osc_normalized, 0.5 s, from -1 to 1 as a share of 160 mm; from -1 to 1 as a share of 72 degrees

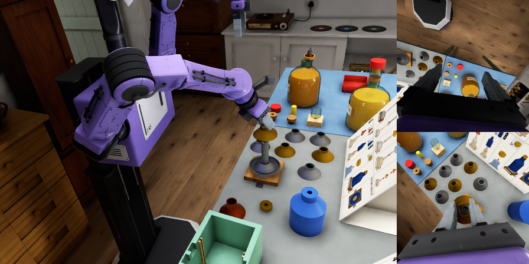R 500 44 213, 38 40 -84, 73 -68 1, 30. L 341 478 385, 0 0 -100, 0 100 0, 94. Base. Camera 594 -819 768, -30 78 -55, 95 29 -11

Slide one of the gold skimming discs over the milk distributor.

[0.001, -0.001, -0.394, 0.000, 0.000, 0.000, 0.56, 0.000, 0.000, 0.000, 0.000, 0.000, 0.000, -1.00, 0.000, 0.000, 0.000]
